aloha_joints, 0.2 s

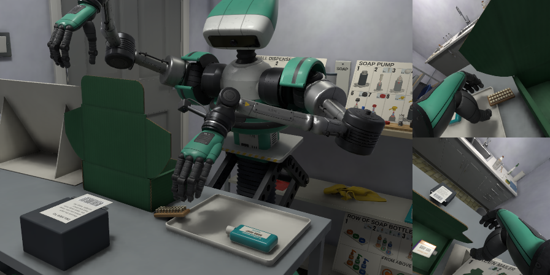R joints 122 29 -68 70 -108 100 -146, 621 -155 335, -5 -4 -100, 100 3 -5, 64, tips 15 8 125, 21 87 125, 4 87 125, -12 87 122, -27 88 110. L joints 82 51 -64 110 43 -79 67, 608 177 73, 15 -8 -99, -97 -18 -13, 56, tips 15 -11 124, 21 -82 126, 4 -83 125, -12 -83 121, -28 -85 109. Torso joints 173. Base. Camera 1253 696 408, -78 -57 -25, -59 81 2
[1.424, 0.898, -1.122, 1.926, 0.744, -1.371, 1.164, 0.58, 0.015, -0.011, 0.124, 0.021, -0.082, 0.126, 0.004, -0.083, 0.125, -0.012, -0.083, 0.121, -0.028, -0.085, 0.109, 2.131, 0.505, -1.183, 1.214, -1.884, 1.738, -2.549, 0.67, 0.015, 0.008, 0.125, 0.021, 0.087, 0.125, 0.004, 0.087, 0.125, -0.012, 0.087, 0.122, -0.027, 0.088, 0.110, 0.173, 0.000, 0.000, 0.000]

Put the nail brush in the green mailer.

[1.402, 0.866, -1.143, 1.900, 0.698, -1.349, 1.185, 0.58, 0.015, -0.012, 0.124, 0.021, -0.081, 0.125, 0.004, -0.083, 0.125, -0.013, -0.083, 0.122, -0.028, -0.084, 0.109, 2.129, 0.505, -1.183, 1.214, -1.884, 1.737, -2.549, 0.67, 0.015, 0.007, 0.125, 0.021, 0.087, 0.125, 0.004, 0.087, 0.125, -0.012, 0.087, 0.122, -0.028, 0.090, 0.109, 0.173, 0.000, 0.000, 0.000]
